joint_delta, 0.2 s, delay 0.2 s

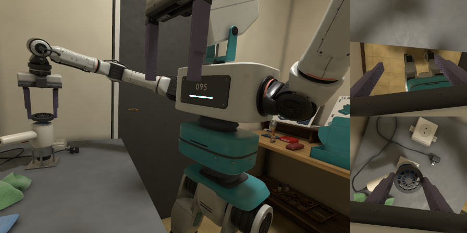R joints 108 50 -100 62 -93 102 -81, 547 -479 213, -1 -20 -98, -100 -1 1, 70. L joints 145 26 -106 95 139 -98 64, 358 102 380, 0 0 -100, 0 -100 0, 128. Torso joints 367. Base. Camera 562 374 351, -63 -76 -16, -77 63 7

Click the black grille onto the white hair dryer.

R494499498492494489493490 L500500500499500500500500 B500500500
